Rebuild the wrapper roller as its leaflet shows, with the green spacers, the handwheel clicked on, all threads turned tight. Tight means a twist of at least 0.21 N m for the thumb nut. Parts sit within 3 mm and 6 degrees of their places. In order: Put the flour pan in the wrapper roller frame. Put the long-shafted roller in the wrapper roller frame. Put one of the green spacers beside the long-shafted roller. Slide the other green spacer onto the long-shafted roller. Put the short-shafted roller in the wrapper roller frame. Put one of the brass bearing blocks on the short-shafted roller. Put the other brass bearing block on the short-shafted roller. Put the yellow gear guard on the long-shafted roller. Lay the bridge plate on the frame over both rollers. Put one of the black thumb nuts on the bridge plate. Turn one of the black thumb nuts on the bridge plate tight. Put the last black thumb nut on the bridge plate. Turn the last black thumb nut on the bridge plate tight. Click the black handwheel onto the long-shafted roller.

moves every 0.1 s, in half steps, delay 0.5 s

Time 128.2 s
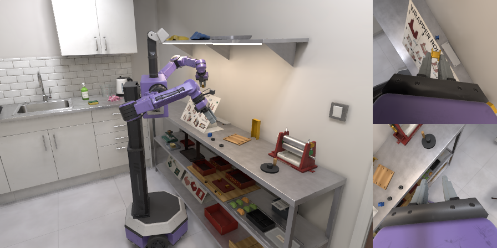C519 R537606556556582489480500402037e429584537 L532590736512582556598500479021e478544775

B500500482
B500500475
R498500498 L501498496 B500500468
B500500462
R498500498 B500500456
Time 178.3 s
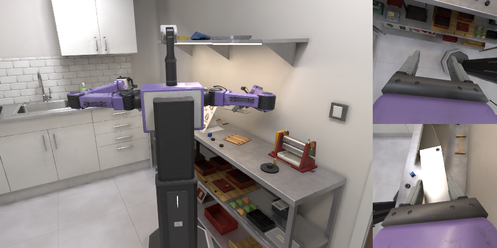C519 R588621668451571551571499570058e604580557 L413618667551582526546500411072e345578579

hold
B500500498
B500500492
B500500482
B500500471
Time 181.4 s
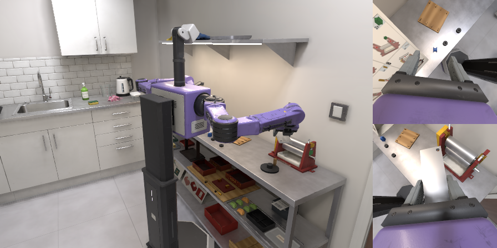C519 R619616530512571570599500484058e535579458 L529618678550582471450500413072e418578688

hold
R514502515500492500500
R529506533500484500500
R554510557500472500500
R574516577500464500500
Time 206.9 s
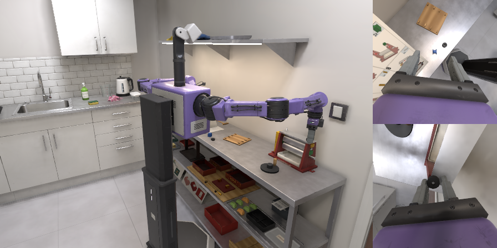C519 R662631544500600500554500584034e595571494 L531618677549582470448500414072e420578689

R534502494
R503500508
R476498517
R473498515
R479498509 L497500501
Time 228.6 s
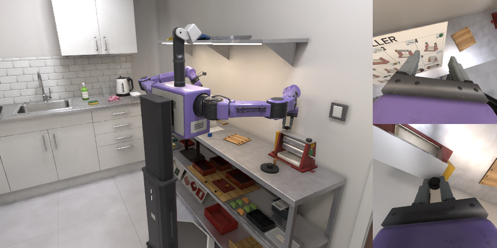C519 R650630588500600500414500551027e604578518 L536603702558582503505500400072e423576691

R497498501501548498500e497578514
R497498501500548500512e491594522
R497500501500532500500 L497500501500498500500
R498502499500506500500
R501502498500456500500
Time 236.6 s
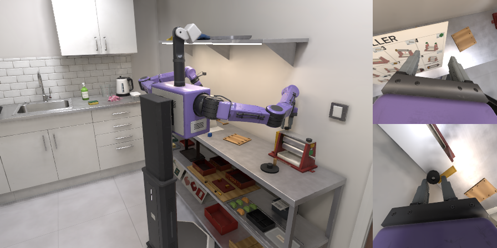C519 R649631593500600500400500504033e604589523 L536603702557582504506500400072e423576691

R518500543
R507502560
R495502552
R485502528
R478502490
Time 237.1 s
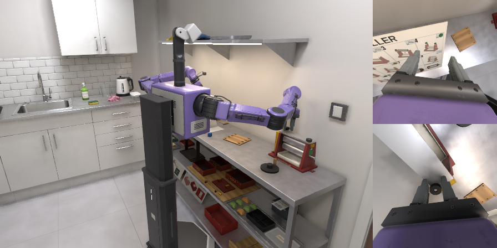C519 R650631584501600500400501504033e603589515 L536603702557582504506500400072e423576691

R480500456
R493498440
R502498443
R513498473
R521498508
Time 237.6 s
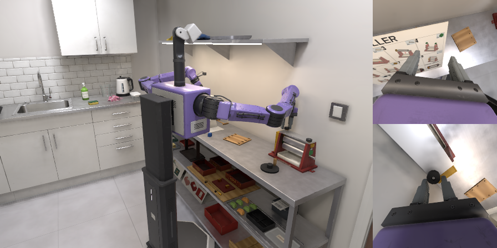C519 R649631593500600500400500504033e604589523 L536603702557582504506500400072e423576691

R518500543
R507502560
R495502552
R484502530
R489502496
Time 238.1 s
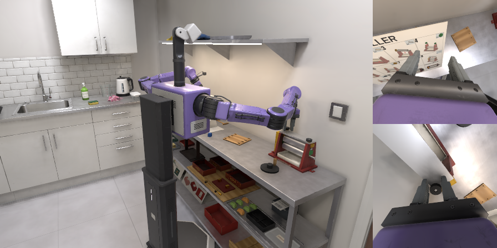C519 R650631584501600500400501504033e603589515 L536603702558582504506500400072e423576691

R496500471
R501498468
R502498479
hold
hold
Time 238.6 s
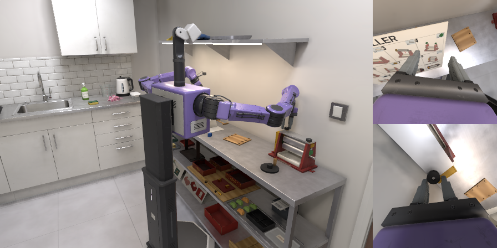C519 R649631593500600500400500503033e604588523 L536603702557582504506500400072e423576691

hold
hold
R507498492
R514498492
R512498513
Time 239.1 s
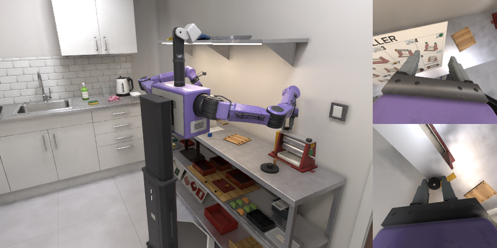C519 R649631588500600500400500504033e604589519 L536603702557582504506500400072e423576691

R505500536e503506537
R494500538
R484500524
R480502490
R482502457
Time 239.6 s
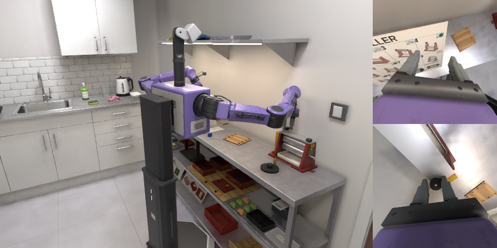C519 R650631588500600500400500504034e604588519 L536603702557582504506500400072e423576691

R493500440
R503500441
R511498472
R519498507
R517500545
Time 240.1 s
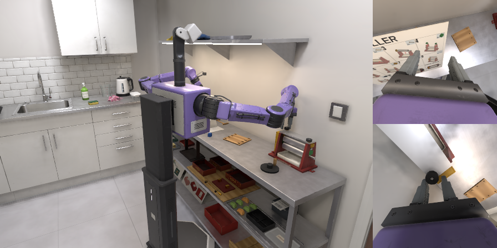C519 R649631592501600500400501503034e604589522 L536603702557582503506500400072e423576691

R508502563
R495502554
R485502528
R480502490
R480500456
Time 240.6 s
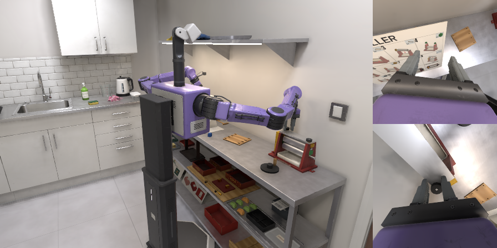C519 R650631585500600500400500504034e603589516 L536603701558582504506500400072e423576691

R493498440
R503498441
R511498470
R519498505
R516500542
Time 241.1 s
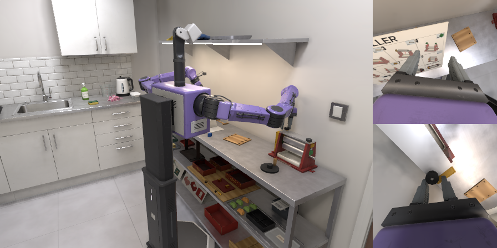C519 R649632592501600500400501503034e604589522 L536603702557582503506500400072e423576691

R506502562
R495502554
R485502533
R479502492
R480498456
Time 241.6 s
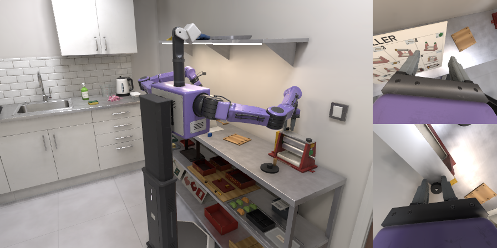C519 R650631585500600500400500504034e603589516 L536603701558582504506500400072e423576691

R494498438
R502498434
R503496465 L495492490
R502498505
R502500529 L500500500
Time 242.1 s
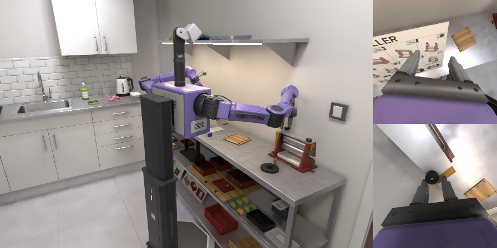C519 R649632592501600500400501503035e604589522 L536604703557582503506500400072e423576691

R502502529 L500504506
hold
R500498504500500500467
R498498499e499510504
R499498497e499506502
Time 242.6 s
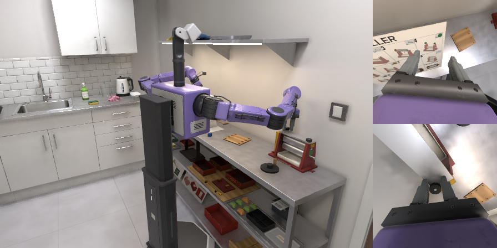C519 R649631585500600500400500504033e603589516 L536603701558582504506500400072e423576691

Re498508499
hold
hold
hold
hold
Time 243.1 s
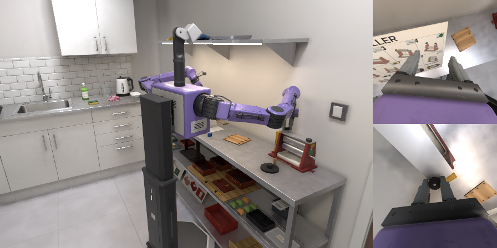C519 R650632589500600500400500504029e604589519 L536603702557582504506500400072e423576691

R498498499500510500500
R498498499500522500500
R498498499500532500500
R498498499500534500500
R498498499500528500500
R498498499500522500500
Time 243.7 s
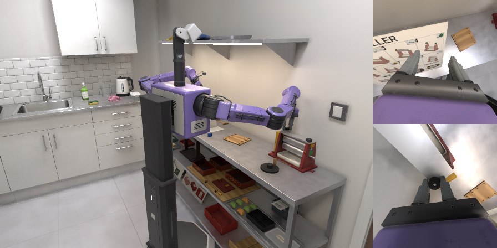C519 R650632589500600500400500504029e604590519 L536603702557582504506500400072e423576691

R498498499500516500500
R498498499500514500500
R498498499500512500500
R498498499500514500500
R498498499500520500500
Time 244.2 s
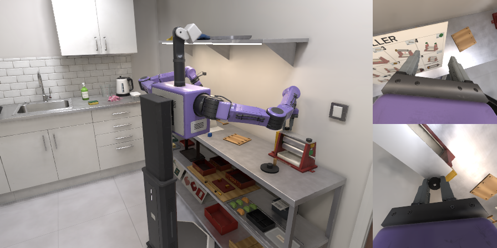C519 R650632588500600500402500520029e604591519 L536603702557582504506500400072e423576691

R497498501500526500500
R497498501500532500500
R497498501500534500500
R498500499500534500500
R498500499500536500500
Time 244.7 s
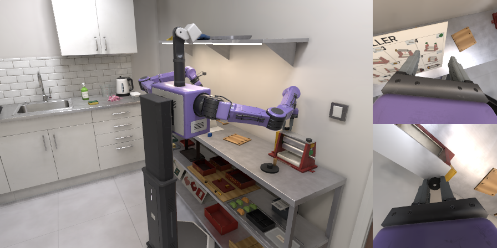C519 R650632588500600500405500530028e603591519 L536603702557582504506500400072e423576691

R498498499500494500500
hold
R498498499500480500500
hold
hold
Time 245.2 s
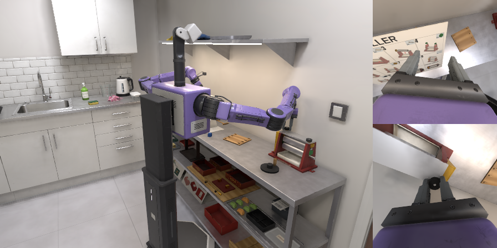C519 R650632588500600500412500547027e603592520 L536603702557582504506500400072e423576691

R498498499500510500500
R498498499500522500500
R498498499500524500500
R497498501500520500500
hold
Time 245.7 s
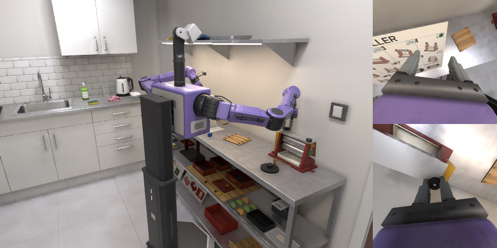C519 R650632588500600500411500546027e603592520 L536603702557582504506500400072e423576691

hold
hold
hold
R498498499500504500519
hold
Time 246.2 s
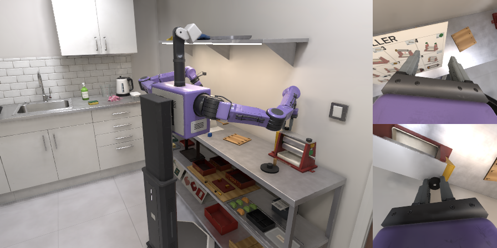C519 R650632588500600500415500553027e603592520 L536603702557582504506500400072e423576691

hold
hold
R500488500500500500500
R501466498500498500500
R500450494496484500500
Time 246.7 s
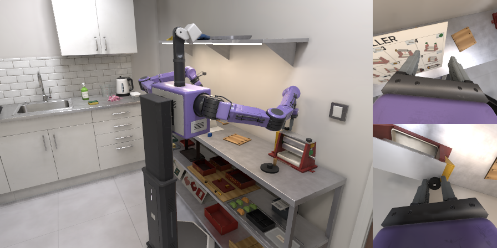C519 R650631588500600500416500555046e603592520 L536603702557582504506500400072e423576691

R499444485489464500500
R499452476480444501500
R501462470476430501500
R501472468474424501500
R502478467474420501500
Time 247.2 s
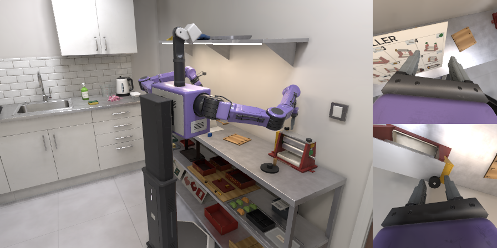C519 R650629588500600500416500555046e604591520 L536603702557582504506500400072e423576691

R500482466474418501500
R499482463472418500500
R499484463471420497500
R497484463472420494500
R495488462471420491500
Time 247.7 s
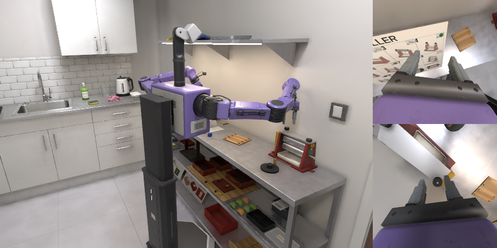C519 R650620583503599487402505517046e605582520 L536603702557582504506500400072e423576691

R492490460473420487500
R489492462474420484503
R485492460476420480500
R483494461478420479500
R478496462482420480500
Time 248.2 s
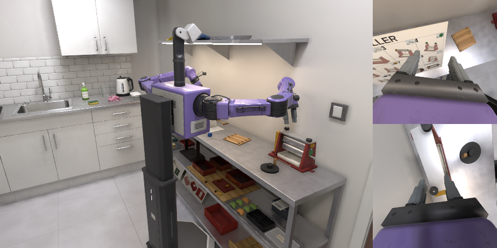C519 R649617576516595474408505461046e604575517 L536603702557582504506500400072e423576691

R478498464486420482500
R475498465489418485500
R472500466492416486500
R469504464497416490500
R464514465501416492500
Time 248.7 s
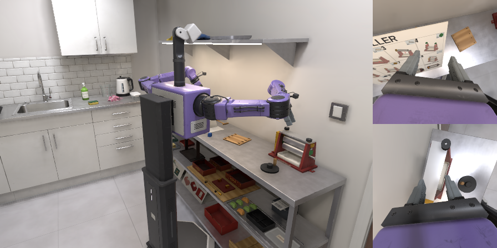C519 R647616569543587474443503418049e600573504 L536603702557582503506500400072e423576691

R460526463504416491500
R454544463506414490500e365528393
R447560460509414488500
R439578457511416487500
R434588455516416487500
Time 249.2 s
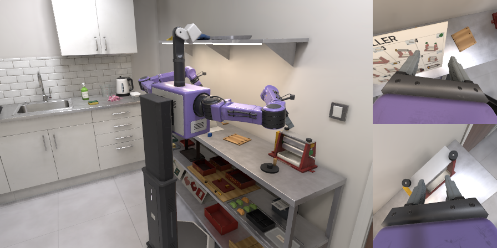C519 R642616562559581499497500400049e589577484 L536603702557582503506500400072e423576691

R434594455518420486500
R437592457518426486500
R444588455518432486500
R447586454516436487500
R449584453516438487500
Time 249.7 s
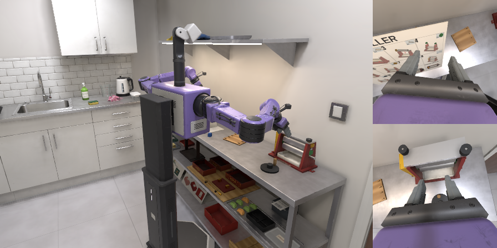C519 R632627554554576536554502416049e563582463 L536603702557582503506500400072e423576691

R453572461513446488500
R459556472512454490500
R472536483509470493500
hold
R494508498501492498500
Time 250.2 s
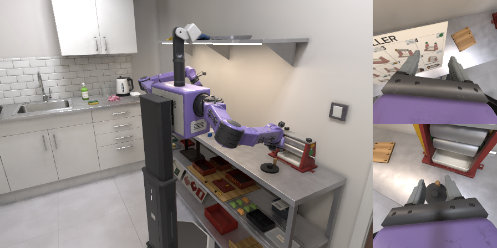C519 R620645546534566566588503452049e540584457 L536603702557582503506500400072e423576691

hold
hold
hold
R502516507
R503532514
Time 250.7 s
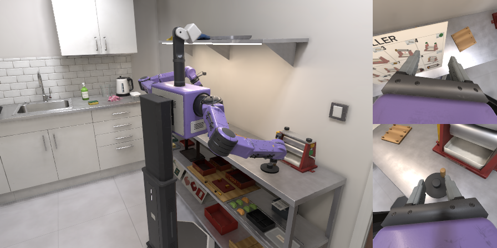C519 R613654541520560577597500474049e534592458 L536603702557582504506500400072e423576691

R507546522
R508550524
R506550524e538514508
R505546521e536510507
R503542520
R504538517
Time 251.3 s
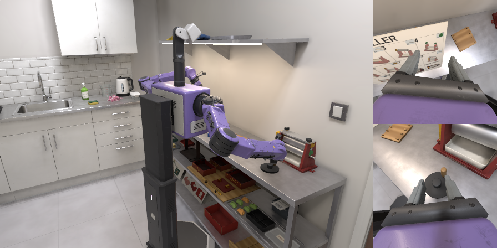C519 R613656542520560577597500476049e536593458 L536603702557582504506500400072e423576691

R502526511
hold
hold
hold
hold
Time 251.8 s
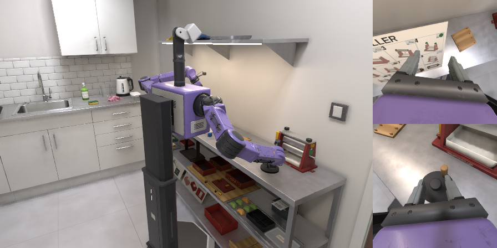C519 R615665546519560577597500476049e543596459 L536603702557582504506500400072e423576691

R500500500500500500460
R502500501500500500460
R500500500500500500469
hold
R500492500
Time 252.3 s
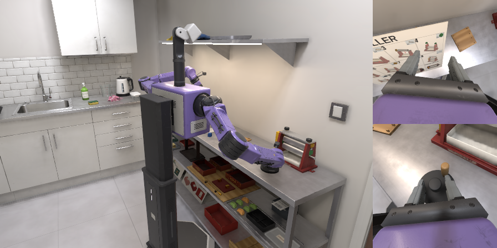C519 R615669548520560577597500476049e545597460 L536603702557582504506500400072e423576691

R500476500
R499462502
R499456502
R500462500
hold
R500488500
hold
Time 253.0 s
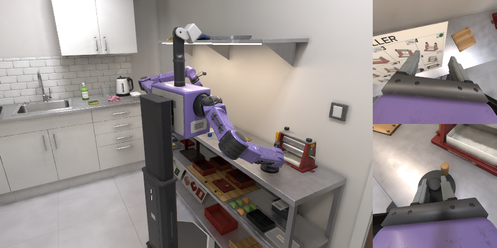C519 R615667548520560577597500476032e545597460 L536603702557582504506500400072e423576691

hold
hold
R500490489497510507500
R502482479494520517500
R502470462487534529500
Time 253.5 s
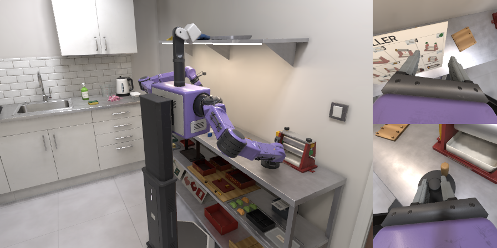C519 R615661548520560577597500476032e543594459 L536603702557582504506500400072e423576691

R500460449481546538500
R499452440478556545500
R500448434477560549500
R500446432476564551500e485430499
R503446430476564553500
R506446434476566553500
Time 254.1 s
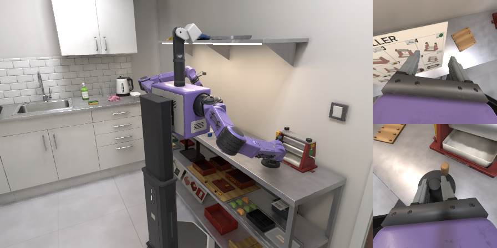C519 R615659545522564574594506467032e542591458 L536603702557582504506500400072e423576691

R512448436479566554500
R520452441483566556500
R532456450487566557500
R550464464495568558500
R569472475502568556500e587504518
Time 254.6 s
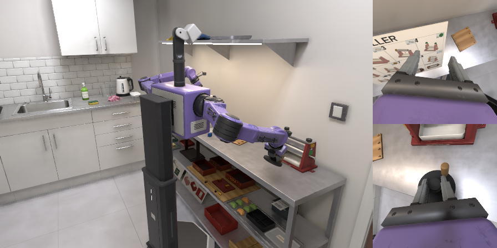C519 R615649532523582553568526432032e538577457 L536603702557582504506500400072e423576691

R592482490513568554500e600514525
R607488500521566551500e607520534
R619492509529566547500
R624494513533566543500
R627494514539568538500
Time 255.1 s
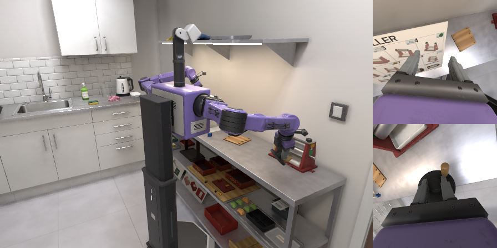C519 R620640521509593536519534408032e545572458 L536603702557582504506500400072e423577691

R631498516541568533500
R637516518542564529500
R639540523538558525500
R624570528528542517500
R601592532516526508500
